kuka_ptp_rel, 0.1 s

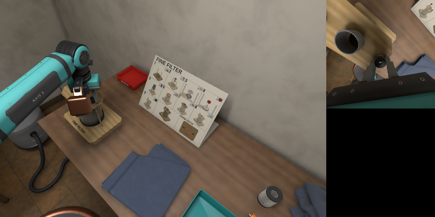R joints -11 -5 95 0 90 150, 597 107 1054, 0 0 -100, 66 -75 0, 28. Base. Camera 281 -432 1654, 56 33 -76, 52 -85 1

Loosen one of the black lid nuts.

PTP_REL {A1 0.01, A2 0.03, A3 -0.04, A4 0.03, A5 0.06, A6 -11.89}
GRIP(0.0)
